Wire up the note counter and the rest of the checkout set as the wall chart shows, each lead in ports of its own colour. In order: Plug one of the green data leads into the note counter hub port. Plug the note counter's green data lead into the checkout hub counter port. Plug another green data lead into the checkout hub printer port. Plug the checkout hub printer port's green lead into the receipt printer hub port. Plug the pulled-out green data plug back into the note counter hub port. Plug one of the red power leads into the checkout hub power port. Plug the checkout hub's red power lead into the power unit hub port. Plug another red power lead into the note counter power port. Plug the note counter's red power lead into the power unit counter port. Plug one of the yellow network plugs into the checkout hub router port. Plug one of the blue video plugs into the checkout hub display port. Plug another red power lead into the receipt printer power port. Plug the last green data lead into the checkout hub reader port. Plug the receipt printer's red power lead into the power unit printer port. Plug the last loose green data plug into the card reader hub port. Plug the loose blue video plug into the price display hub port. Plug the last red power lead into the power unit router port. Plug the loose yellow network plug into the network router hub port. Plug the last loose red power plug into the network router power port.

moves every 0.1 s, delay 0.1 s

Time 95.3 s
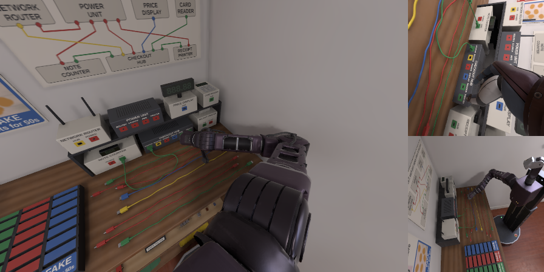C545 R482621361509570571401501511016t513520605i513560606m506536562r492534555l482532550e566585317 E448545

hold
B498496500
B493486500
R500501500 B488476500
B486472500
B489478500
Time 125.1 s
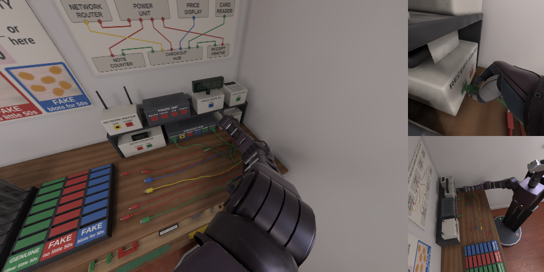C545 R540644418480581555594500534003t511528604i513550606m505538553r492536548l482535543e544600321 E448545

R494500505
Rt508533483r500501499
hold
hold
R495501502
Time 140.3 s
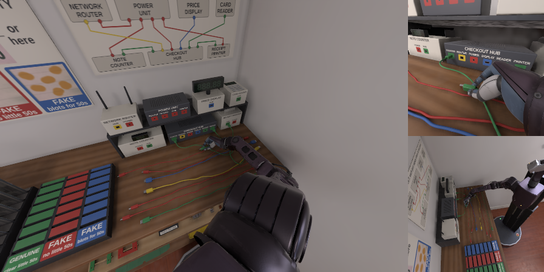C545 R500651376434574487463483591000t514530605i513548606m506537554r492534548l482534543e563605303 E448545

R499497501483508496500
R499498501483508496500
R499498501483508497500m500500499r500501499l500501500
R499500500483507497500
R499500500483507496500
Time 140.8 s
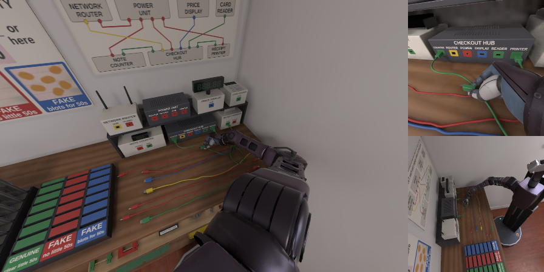C545 R500650376435571473476514596000t514530605i513548606m506538553r491536547l482535543e565594311 E448545

R499501501483508496500
R500502501483508496500
R500502500483508496500
R500501500484507496500
R500501500484507496500
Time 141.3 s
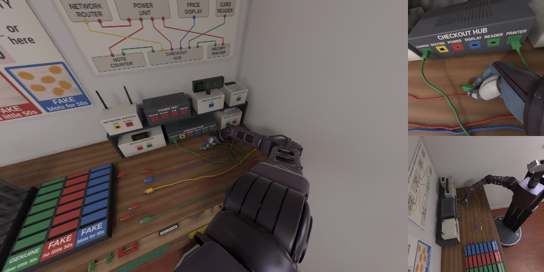C545 R500651376435565461491545589000t514530605i513548606m506538553r491536547l482535543e562589318 E448545

R499502500483508496500
R499502500483508496500
R499501500487506497500
hold
hold
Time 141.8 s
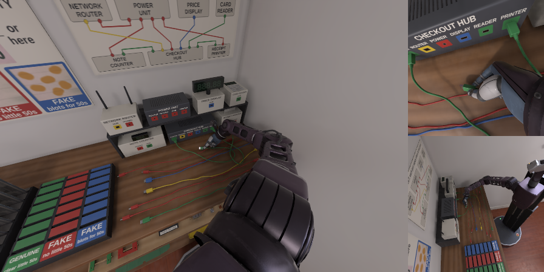C545 R500652376433557453505567574000t514530605i513548606m506538553r491536547l482535543e556589322 E448545

R500499498500500500500
hold
hold
Rt500509497i502490496m500500501
R499500500t500502499i501498498m500500502r500498502l501498502
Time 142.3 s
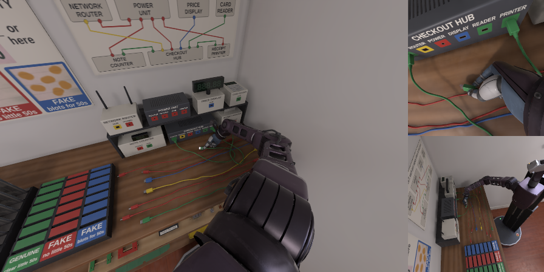C545 R500652376433557453505567574000t514530605i513548606m506538553r491536547l482535543e556589322 E448545

Rt499494500i500506499m500499505r500498506l500499504
Rt499491500i499509500m500499508r500499505l500498504
Rt499491500i499510500r500500503l500499503
Rt500494500i499506500r500500502l500500501
Rt500498500m500500502l501500501
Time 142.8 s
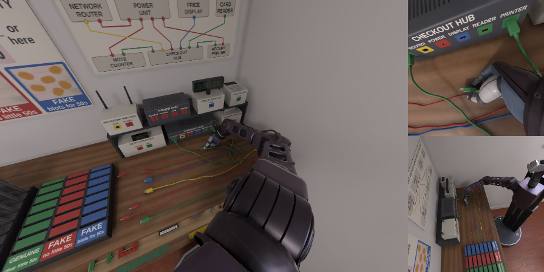C545 R500652377433557453505567574013t512521605i513556605m506537561r492534552l482533547e556589322 E448545

R500499499r500500502l501500501
R501497500i499503501r500500502
R502495501i499503501l500500501
R503494502l500500501
R503493502i500499500r500500501l500500501
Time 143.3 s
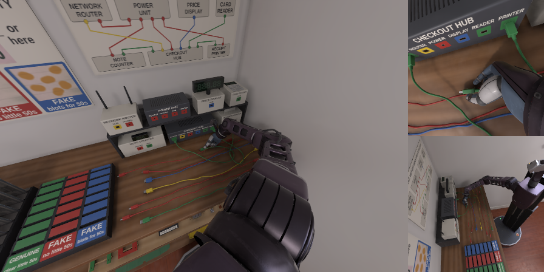C545 R500650377433557453505567574015t513521605i512559606m506537562r492534555l482533548e557588322 E448545

R503493502l500500501
R503492501501500501500l500500501
R503489500504500500500
R502485499507500499500
R501485498512501499500
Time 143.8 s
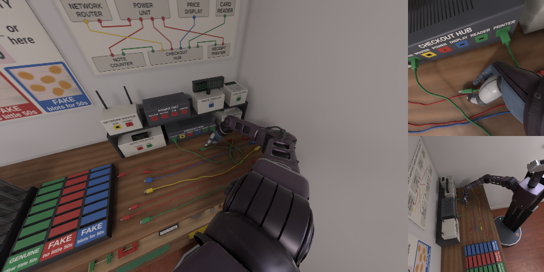C545 R502645378433560456505563578014t513521605i512558606m506537562r492534556l482533550e560583322 E448545

R501489497516500499500e520475495
R503493495518500499500
R505497495519500499500
R506501494519500499500
R506504494518500499500
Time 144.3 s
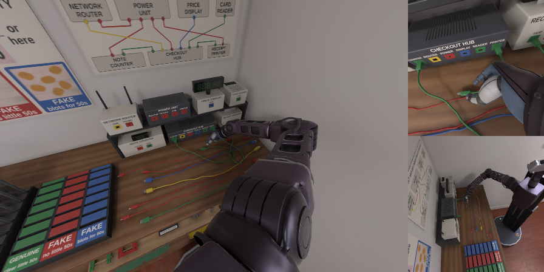C545 R504643377434572477506535593014t513521605i512558606m506537562r492534556l482533550e569572319 E448545

R504505493518499500500
R504505493518499500500
R504506494518500499500
R504506495517501498500
R502505497512501499500
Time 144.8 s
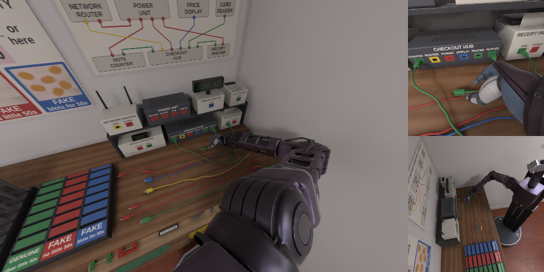C545 R507646375436577501506504600014t513521605i512558606m506537562r492534556l482533550e575588304 E448545

hold
hold
R499500500
hold
hold
R507491499499499500500t500502500i500498500
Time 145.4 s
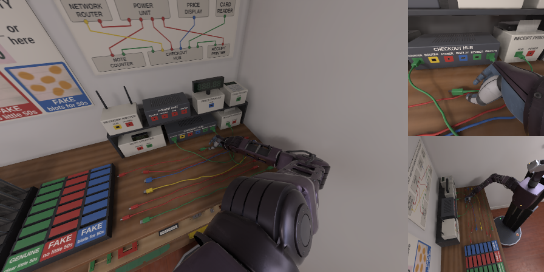C545 R507647375436576504507500600014t513521605i512558606m506537562r492534556l482533550e575591302 E448545

R514484499498499500500
R514484499495498501500
R510488499492497502500e504454522
R508491500490497502500e499458522
R509491502491498503500e499473512
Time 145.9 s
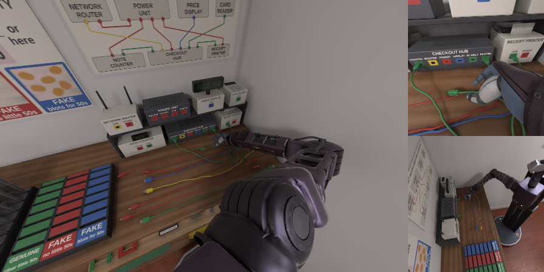C545 R513641375434575495503509600011t513523605i512556606m506537562r492534556l482533550e579573308 E448545

R514487503495500507500e506500492
R519483501498500510500e511529472
R526480500502501513500e509550458
R530481500505502515500e501552459
R529485501505502513500e496538471
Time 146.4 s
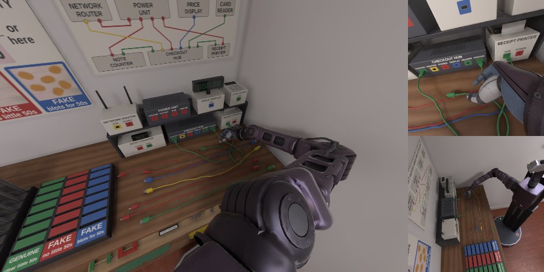C545 R524632376423563493501513599011t513523605i513556606m506537562r492534556l482533550e582586295 E448545

R524488502504502509500e496523483
R514493502
hold
R499499500
hold
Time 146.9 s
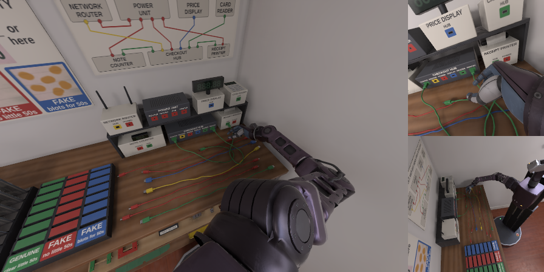C545 R532628377416555497502509600011t513523605i512556606m506537562r492534556l482533550e581591290 E448545

hold
hold
R498500500
R498500501
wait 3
B500504500
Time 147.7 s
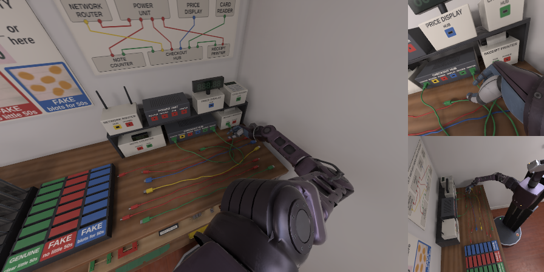C545 R532628378416555497502509600011t513523605i512556606m506537562r492534556l482533550e581591291 E448545

B499515501
B497529502
R496497496501500500500 B496536502
B497533502
B499519501
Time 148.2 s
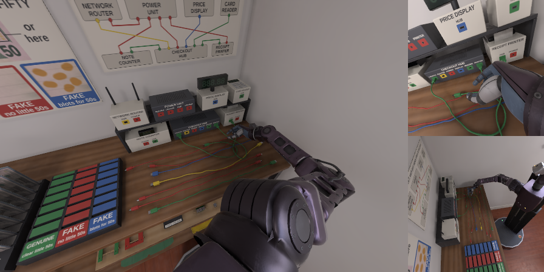C545 R532627378416555498502508600011t513523605i512556606m506537562r492534556l482533550e582592292 E448545

hold
hold
hold
hold
R497497496
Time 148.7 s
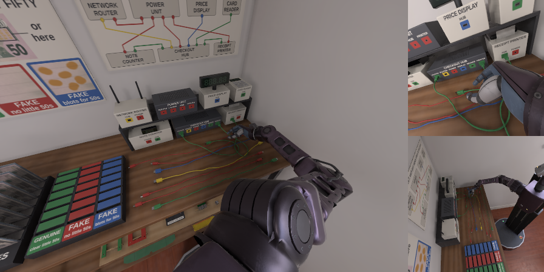C545 R532628377416554497502509600011t513523605i512556606m506537562r492534556l482533550e581592290 E448545

hold
hold
hold
hold
hold
R491503505501496497500
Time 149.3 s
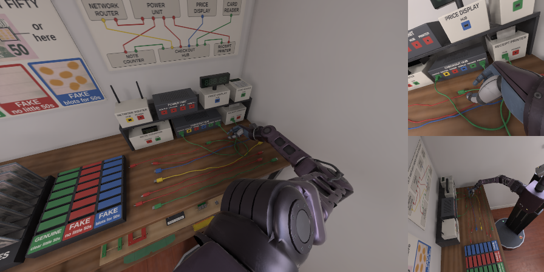C545 R532628378416555497502509600011t513523605i512556606m506537562r492534556l482533550e581592290 E448545

R482508511503492494500
R475512516504489491500
R472514518505487490500
R472514518505487489500
R473514517505487489500
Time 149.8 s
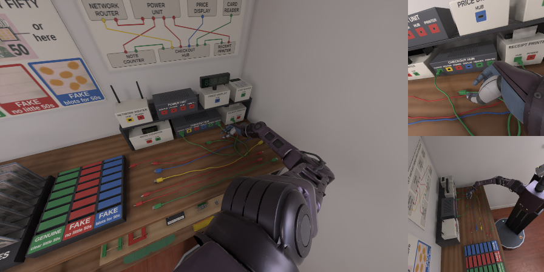C545 R522634384425565487486503599011t513523605i512556606m506537562r492534556l482533550e572593304 E448545

R476517515505487489500
R481520512505489490500
R489520507503493494500
R495517502
R498511499
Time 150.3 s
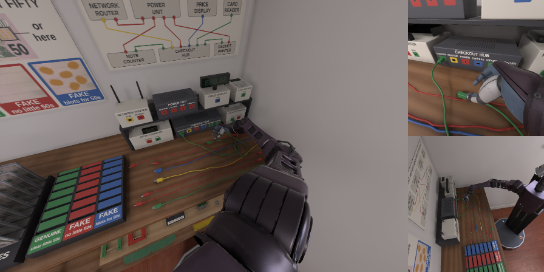C545 R513644390439576479468500595011t513523605i512556606m506537562r492534556l482533550e560595314 E448545

hold
hold
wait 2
R500499499
R501499498
hold
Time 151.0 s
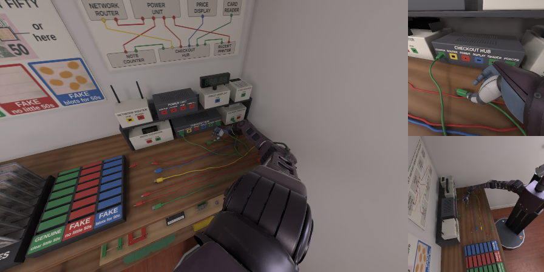C545 R513646390439576479468500595011t513523605i512556606m506537562r492534556l482533550e560596314 E448545

hold
R499499499
hold
R499500499t500505500i501494500
R498507499500500499500
R496516499t500505500
R497519499t500504499i500494498
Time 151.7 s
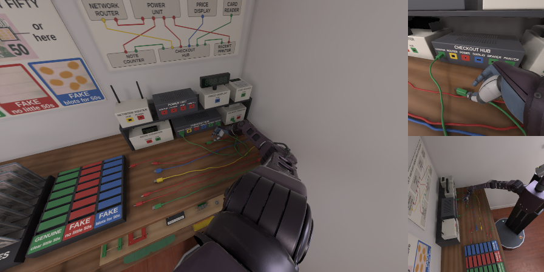C545 R513648390439577479468500595005t513526605i513551606m506537562r492534556l482533550e558598314 E448545

R498516499t500502500i500499500
R499509498
R499503498
hold
hold
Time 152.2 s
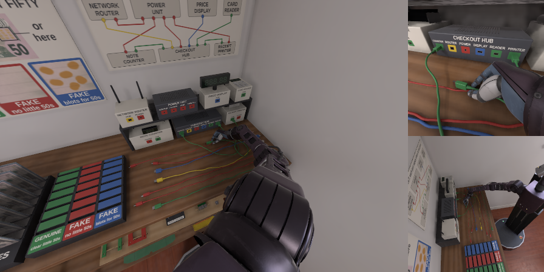C545 R513654390439577479468500595002t513529605i513550606m506537562r492534556l482533550e555600315 E448545

R499499499501501500500t500497500i500503500
Rt500493500i499507500
R498499498t500493500
R497499498
R496500498
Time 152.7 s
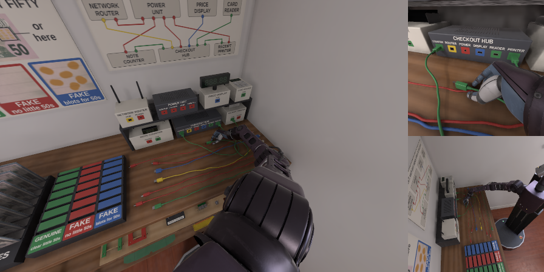C545 R512653390439577481469499595011t513523605i513556606m506537562r492534556l482533550e555600314 E448545

R494500498
R492499497
R492499496
R492499496
R492499497
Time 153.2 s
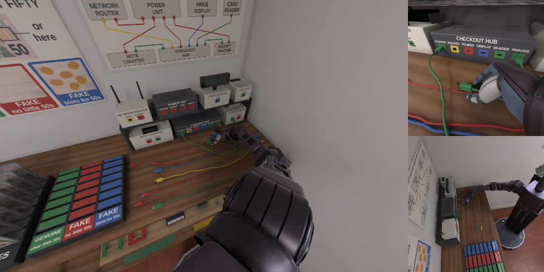C545 R509654389439577480469500595012t513522605i513557606m506537562r492534556l482533550e556601313 E448545

R494499497
R496500498
hold
hold
hold
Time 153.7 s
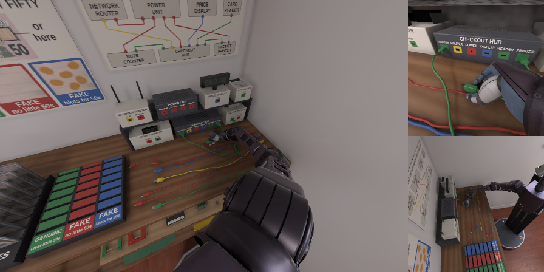C545 R507654388439577480469500595012t513522605i513557606m506537562r492534556l482533550e556601313 E448545

Rt500506500i501493500
hold
Ri501492500
Rt500505500i501492500
Rt500505500i501493500
Rt499503500i500493499
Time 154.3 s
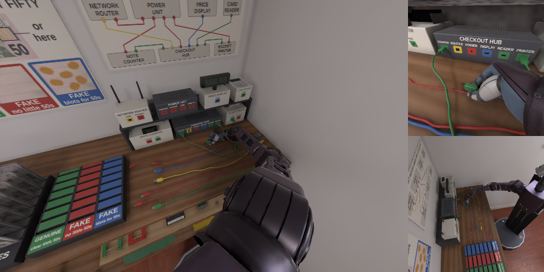C545 R507654388439577480469500595002t513528605i514548607m506537562r492534556l482533550e556601313 E448545

Rt500509497i501489496r500500499
Rt501517494i503482493m500500497r500500497l500500498
Rt501516495i503484494l501500498
Rt500513496i502487495
Rm500500497r500500498l501501498
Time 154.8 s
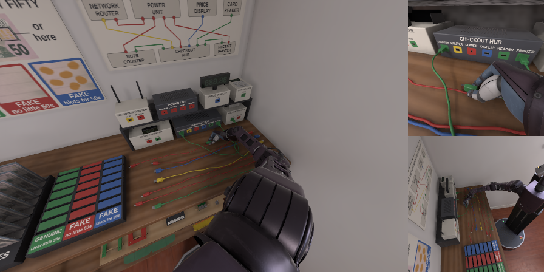C545 R507654388439577480469500595000t513528605i514545606m506537559r492534553l482533548e556601313 E448545

Rt501513496r500500498
R499500499m500500497r500500498l500500498
hold
Rm500500497r500500498l500500498
hold
R499494499499501500500e504494503
R499484499497502501500m500501498r500501498l500501498e511487503
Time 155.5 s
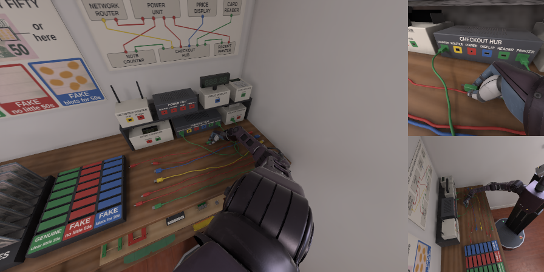C545 R507654388439577480469500595001t513528605i514545606m506537554r492534550l482534545e556600313 E448545

R495477498493504503500
R490477495489508505500
R484481493486510507500t501514496i503486495r500501499
R479487491486511507500t501516495i503484494
R477492491486511507500t502518494i503481493
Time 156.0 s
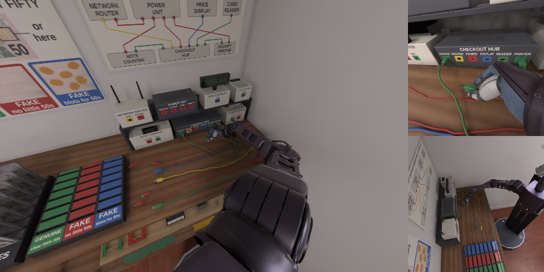C545 R502644386430568476480515597001t512528605i515546606m506538553r492535548l482535543e562593315 E448545

R476495490485510507500t503520493i502479491r499501499
R475497490485510508500t504522492i504478490
R475500489485511507500t503517495i502485494
R475501489485511507500t503515496i502488496
R475500489485511507500
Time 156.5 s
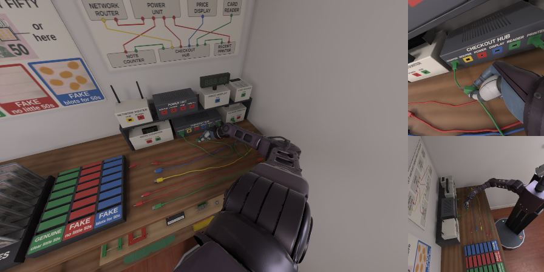C545 R489642381418551475495539592001t510527605i515544606m506538553r491536547l482535543e561591317 E448545

R475501489485511507500
R476501489486511507500
R475501489486511507500
R475501488485511507500
R475501488485511507500
